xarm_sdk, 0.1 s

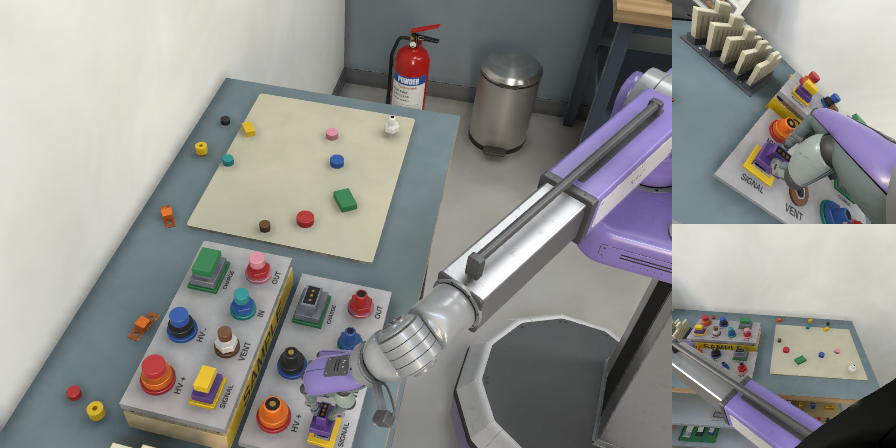R 445 694 85, 1 -1 -100, 99 16 1, 0, tips 17 37 122, 16 62 122, 7 32 70, -8 29 64, -17 30 56. Base. Camera 230 1204 1086, 25 -64 -72, -93 -38 1
arm.set_servo_cartesian([445.1, 693.6, 84.6, 179.6, 0.5, 99.0])
arm.set_gripper_position(0)
arm.move_thumb(16.8, 36.8, 121.5)
arm.move_index(15.7, 62.3, 122.2)
arm.move_middle(6.9, 32.1, 70.0)
arm.move_ring(-7.7, 28.9, 63.8)
arm.move_little(-16.9, 30.5, 56.1)
base.move(0.0, 0.0, 0.0)

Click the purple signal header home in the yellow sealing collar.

arm.set_servo_cartesian([443.9, 692.9, 81.5, 179.1, 0.4, 100.0])
arm.move_thumb(18.2, 52.9, 114.6)
arm.move_index(18.4, 45.5, 117.3)
arm.move_middle(6.9, 32.0, 69.9)
arm.move_ring(-8.6, 28.4, 62.3)
arm.move_little(-16.0, 30.5, 56.6)
base.move(-0.1, 0.0, 0.0)
